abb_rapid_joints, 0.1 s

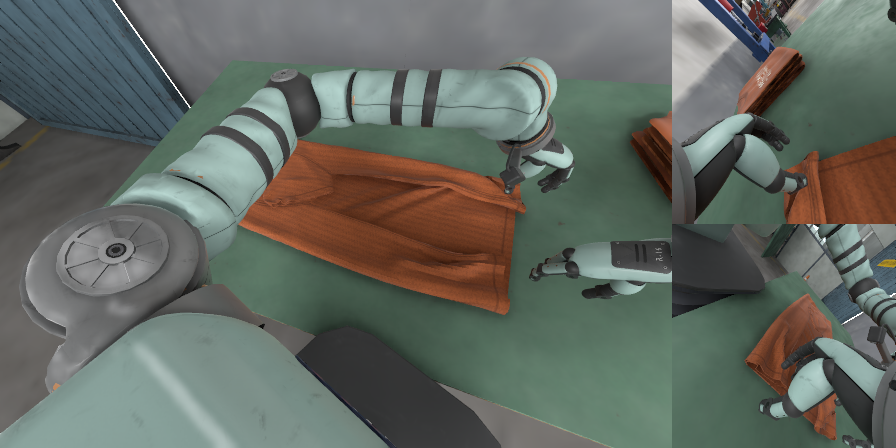R joints 78 67 -64 121 127 -68 -21, 405 -98 83, 0 0 -100, -22 97 0, 32, tips 13 8 104, 13 70 105, 5 37 62. L joints 83 42 -63 98 84 -68 42, 555 -9 70, 2 -1 -100, -62 78 -2, 44, tips 12 -11 104, 18 -68 105, 3 -68 105. Torso joints 169. Base. Head 38 50. Camera 166 47 467, 32 40 -86, 60 -79 -14
T_ROB_R: MoveAbsJ [78.5,67.1,-64.0,120.7,127.2,-67.6,-20.9], vmax, fine, tool0;
T_ROB_R: g_MoveTo 32.5;
T_ROB_R: Set_thumb [12.9,8.4,104.4];
T_ROB_R: Set_index [12.9,70.4,105.0];
T_ROB_R: Set_middle [5.3,36.6,62.3];
T_ROB_L: MoveAbsJ [83.0,41.5,-63.5,97.5,83.5,-68.3,42.1], vmax, fine, tool0;
T_ROB_L: g_MoveTo 44.2;
T_ROB_L: Set_thumb [12.4,-10.9,104.3];
T_ROB_L: Set_index [17.8,-67.6,105.4];
T_ROB_L: Set_middle [3.0,-67.8,105.3];
Set_torso [169.4];
Set_base [0.0,0.0,0.0];
Set_head [38.0,50.0];

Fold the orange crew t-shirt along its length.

T_ROB_R: g_MoveTo 32.9;
T_ROB_R: Set_thumb [13.0,8.2,104.4];
T_ROB_R: Set_index [13.0,70.6,105.0];
T_ROB_R: Set_middle [5.3,36.6,61.8];
T_ROB_L: MoveAbsJ [82.7,41.5,-62.2,94.1,91.5,-66.8,27.8], vmax, fine, tool0;
T_ROB_L: g_MoveTo 46.5;
T_ROB_L: Set_thumb [12.4,-9.6,104.3];
T_ROB_L: Set_index [17.7,-67.9,105.4];
T_ROB_L: Set_middle [3.0,-69.2,105.3];
Set_base [0.2,0.0,0.0];
